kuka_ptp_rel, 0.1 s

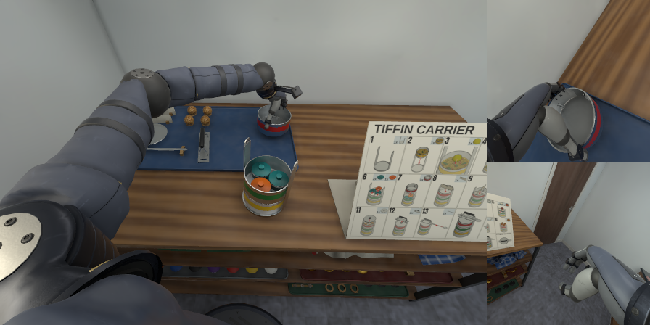R joints -43 48 113 129 86 -101 21, 209 -549 323, 35 -1 -94, 80 -52 30, 26, tips 15 26 124, 24 67 125, 6 67 125, -10 40 66, -21 39 59. L joints 87 35 -98 63 72 -48 35, 736 258 68, 0 0 -100, -100 3 0, 96, tips 15 23 117, 21 -113 119, 4 -112 122, -12 -109 120, -28 -105 102. Torso joints 624. Head 30 49. Camera 119 40 543, 57 33 -75, 50 -87 0

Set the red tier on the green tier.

R: PTP_REL {A1 -0.02, A2 0.06, A3 -0.03, A4 0.07, A5 -0.02, A6 0.01, A7 0.10}
L: PTP_REL {A1 1.14, A2 0.31, A3 0.56, A4 3.01, A5 -0.16, A6 -1.57, A7 0.50}
L: SET_thumb({thumb_x -1.2, thumb_y 1.2, thumb_z -1.1})
